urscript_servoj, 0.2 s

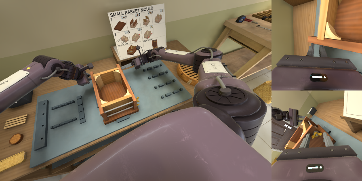R joints 59 59 -82 64 -20 60 -90, 606 -278 129, 33 91 -26, 64 -42 -65, 46. L joints 85 15 -96 71 -49 -11 -143, 652 -48 131, 43 -35 -83, -85 16 -50, 16. Torso joints 740. Base. Head -35 56. Camera 115 -43 639, 46 -32 -83, -57 -82 0
servoj([1.0302, 1.0350, -1.4290, 1.1116, -0.3458, 1.0458, -1.5638]) # right
rq_move(148) # right
servoj([1.4866, 0.2659, -1.6770, 1.2414, -0.8501, -0.1932, -2.4890]) # left
rq_move(218) # left
set_torso([0.740])
set_base([0.000, 0.000, 0.0000])
set_head([-0.6078, 0.9751])

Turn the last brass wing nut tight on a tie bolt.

servoj([1.0831, 1.0453, -1.5549, 1.1292, -0.1710, 1.0535, -1.9286]) # right
rq_move(255) # left
set_base([0.000, 0.000, 0.0003])
set_head([-0.6048, 0.9751])
